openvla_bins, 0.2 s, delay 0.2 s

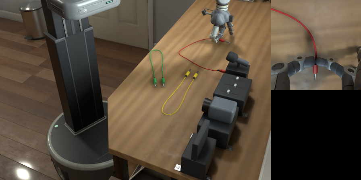R 440 -270 1682, 5 78 62, 60 -52 61, 0, tips 0 -13 157, 30 110 168, 0 10 159, -30 110 168. Base. Camera 856, -4 -79 -61

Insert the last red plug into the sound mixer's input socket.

109 133 96 135 128 122 0 128 128 128 128 125 129 128 127 127 128 125 129 128 128 128
